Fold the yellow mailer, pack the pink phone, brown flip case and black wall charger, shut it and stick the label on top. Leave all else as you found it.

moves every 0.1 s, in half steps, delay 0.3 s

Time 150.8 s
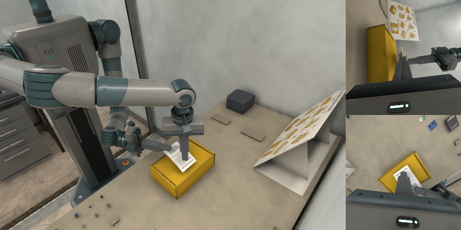C537 R499644381500600500400500505000e417556369 L485648396595506471505400495000e410668497

hold
hold
L501500502
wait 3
R501518502 L498508501
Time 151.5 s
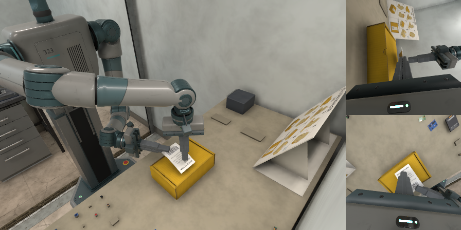C537 R499644381500600500400500505000e417556369 L484648395595506470505400495000e411668496

R503540501 L500520500
R504560502 L500530500
R506564501 L500532500
R504558502 L500528500
R503548501 L500522500
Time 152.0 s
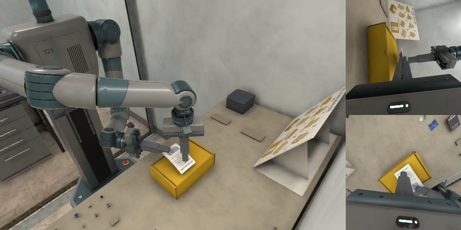C537 R499647381500600500400500505000e417558369 L485649395595506470505400495000e411668497

R501538502 L498514501
R501532502
R498522501 L498500501
L498494501500500500513
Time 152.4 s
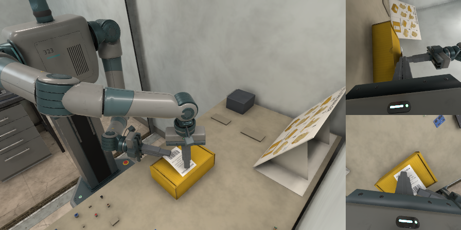C537 R500656381500600500400500505000e419565371 L485654395595506470505400495000e411668498

L498490501
L498488501
hold
L497494499
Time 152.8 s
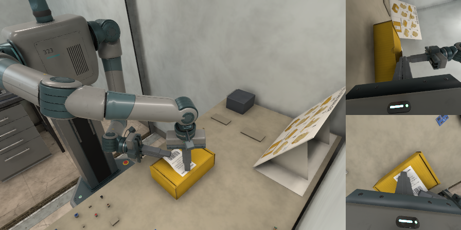C537 R500660381500600500400500505000e419567372 L485655395595506470505400494000e411668498

L488496503
L474496507
L463496512
L458496513
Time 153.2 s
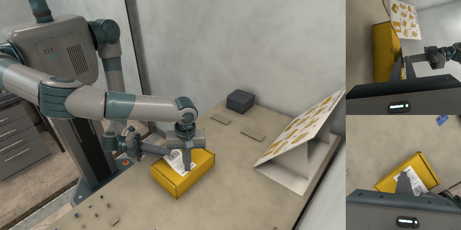C537 R500660381500600499400500505000e419567372 L485654395595506470505400495013e411668497

L457496514
R497506502 L462496518e481502515
R495496503 L485490546e496506538
R491488508 L513484575
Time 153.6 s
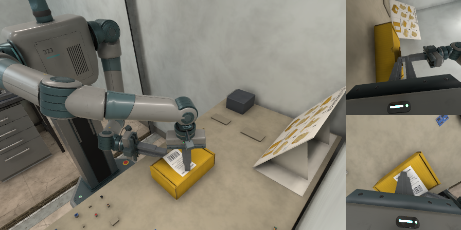C537 R500660381500600499400500505000e419567372 L480653397595506470505400495013e408668499

R478486524 L535480601
R464490540 L545476614499500498508
R465502537 L551476615e533506598
R476516523 L557476613499498498513e542502597
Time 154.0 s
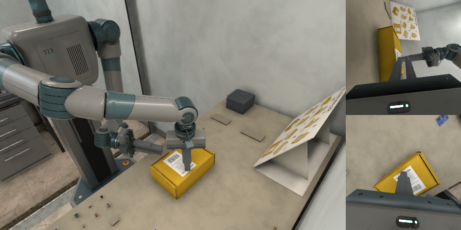C537 R500660381500600499400500505000e419567372 L476653400595506470505400495013e406669504

R491518508 L564478606e550498591
R497512502 L576480601500498500513e555494588
R497496502 L581482595e560490585
R491486508 L588482591500500500513e565486582
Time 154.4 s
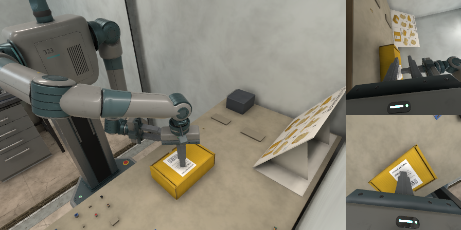C537 R496659386501600499400501505000e417564369 L484649420595506470505400495034e410671520

R476484525 L590482587e569482579
R463488538 L585482583e566478576
R464504536 L559484562e549482554
R475518521
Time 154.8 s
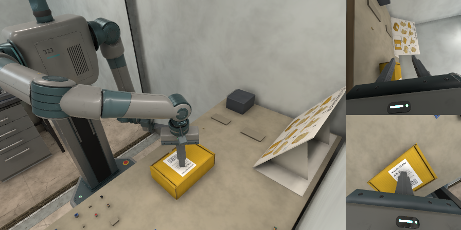C537 R495660386500600499400500505000e417564368 L495647433595506470505400495059e419669534

R488520508 L510494512
R496512501
R496496501
R492484505
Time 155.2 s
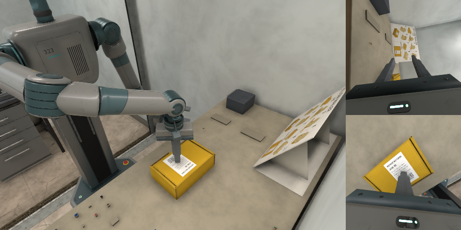C537 R491659392500600499400500504000e415562366 L508644446595506470505400495060e427666545

R476482523
R462486537e492474491
R465504535
R477520520
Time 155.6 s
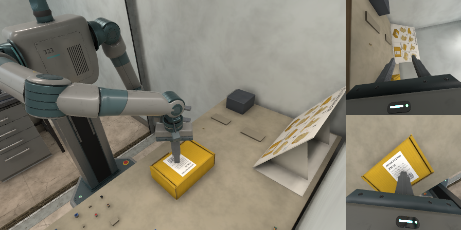C537 R491660392500600499400500505000e415562366 L509644446595506470505400495060e428666545

R491522508
R497516502
hold
hold
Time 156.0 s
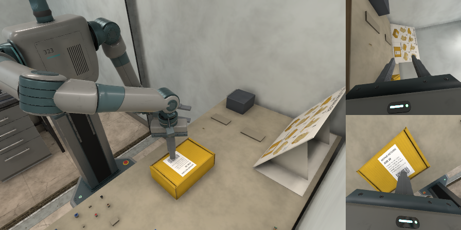C537 R486659397500600499400500505000e414559365 L509644446595506470505400495060e428666545

hold
hold
hold
L499500498
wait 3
R496470501 L500498500
R491434497502500499510
R471404485503500498506
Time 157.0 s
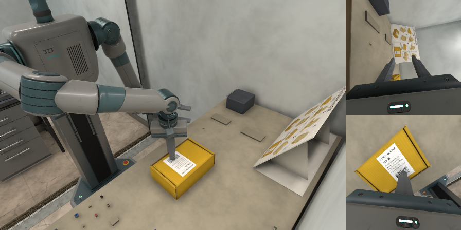C537 R486660397500600499400500505000e414560365 L509644446595506470505400495060e428666545

R446394468506500494510
R420410454507500493500
R403428439509500492521
R398444435511500491500e383458409
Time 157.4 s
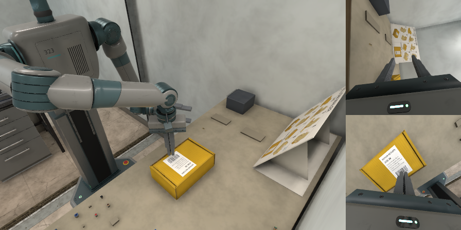C537 R484651396501600500400501505002e412555363 L509645446595506470505400495060e428666545

R397450433511500491514
R402456437511498491500
R408458443509498492514
R417464449509500492500
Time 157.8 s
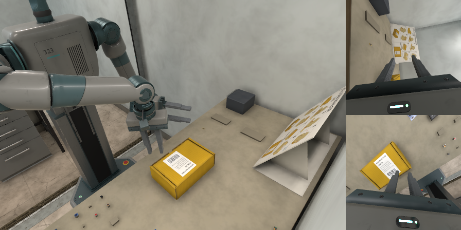C537 R470640387506600504400506505045e397545350 L509644446595506470505400495060e428666545

R429468458509500492500
R451478470
hold
hold
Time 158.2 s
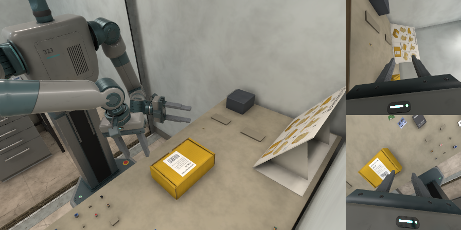C537 R456634378511599509401511505060e377541338 L509644446595506470505400495060e428666545

hold
hold
hold
hold
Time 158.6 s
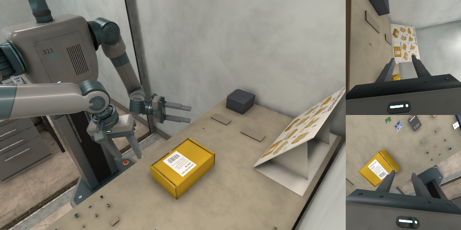C537 R452632374513598512401513505060e368541334 L509644446595506470505400495060e428666545

hold
hold
R499498503
hold
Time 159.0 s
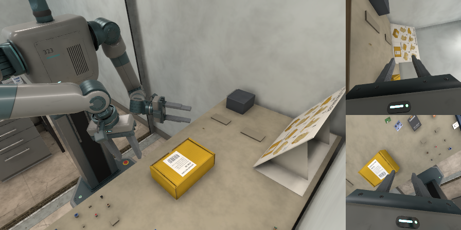C537 R452632374513598511401513505060e368541334 L509644446595506470505400495060e428666545

hold
hold
hold
hold
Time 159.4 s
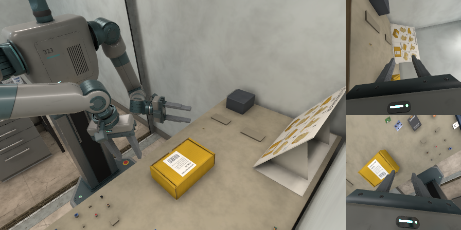C537 R452632375513598511401512505060e368541334 L509644446595506470505400495060e428666545

done
